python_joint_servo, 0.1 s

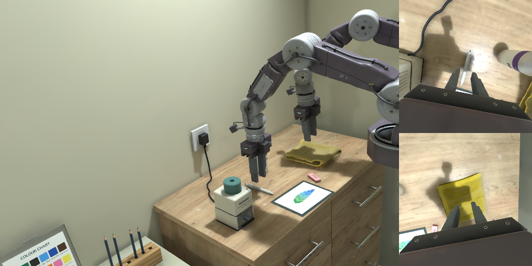R joints -21 58 78 -12 47 27, 491 -61 98, 0 -16 -99, 4 -99 16, 34. L joints 8 61 82 0 37 -5, 500 248 60, 0 0 -100, 4 -100 0, 33. Torso joints 767. Camera -308 1177 762, 70 -60 -39, -68 -72 -12
right.servo_j([-0.371, 1.019, 1.361, -0.201, 0.823, 0.473])
right.gripper.move(0.034)
left.servo_j([0.137, 1.063, 1.437, 0.000, 0.642, -0.094])
left.gripper.move(0.033)
torso.move(0.767)

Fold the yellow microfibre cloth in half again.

right.servo_j([-0.477, 1.153, 1.135, -0.217, 0.944, 0.573])
left.servo_j([0.137, 1.064, 1.436, 0.002, 0.644, -0.095])
